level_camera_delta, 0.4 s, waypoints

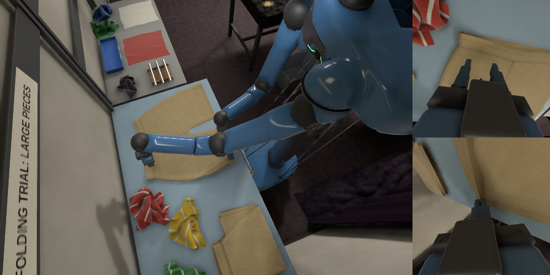R 92 988 324, 23 74 -63, -25 67 70, 3. L -318 925 294, -13 99 -1, -34 -3 94, 46. Base. Camera 1826, -4 91 41, 100 4 0

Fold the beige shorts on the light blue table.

R500500500500500500497 L486528465497501500500 B500500500
